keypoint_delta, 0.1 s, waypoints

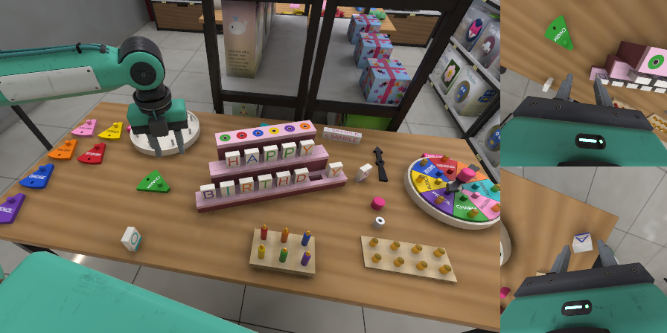R 616 528 130, 0 100 -1, 34 -1 -94, 54. L -192 402 420, -1 100 0, 98 1 21, 42. Base. Camera 1389, 0 74 67, 100 0 0

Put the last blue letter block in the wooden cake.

R500510500500500500500500500 L500500500499500499499500500 B499500500
